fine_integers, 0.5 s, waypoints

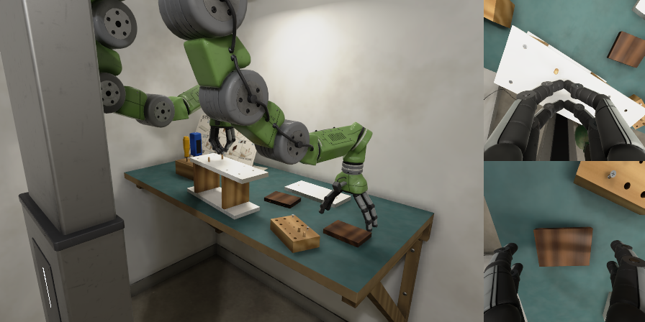R 587 -247 66, 1 0 -100, 1 100 0, 126, tips 18 -79 144, 18 79 144, -18 79 144, -18 -79 144. L 498 240 209, 0 0 -100, 41 -91 0, 0, tips 18 5 147, 18 -7 147, -18 -6 146, -18 6 146. Base. Camera -263 -646 503, 67 69 -28, 72 -70 0
58689,-24716,6629,206,31362,47,12610,1844,-7930,14360,1842,7919,14399,-1842,7865,14377,-1842,-7883,14385,49846,24042,20944,-30673,-6627,-8,0,1831,481,14672,1842,-734,14673,-1842,-635,14625,-1842,611,14617,0,0,0

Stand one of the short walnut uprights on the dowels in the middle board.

58711,-24861,1397,217,31436,-52,12610,1842,-7936,14321,1842,7945,14357,-1842,7806,14449,-1842,-7838,14413,49884,24029,20920,-30691,-6625,-33,0,1832,190,14466,1842,-322,14465,-1842,-235,14425,-1842,134,14406,-2,0,0
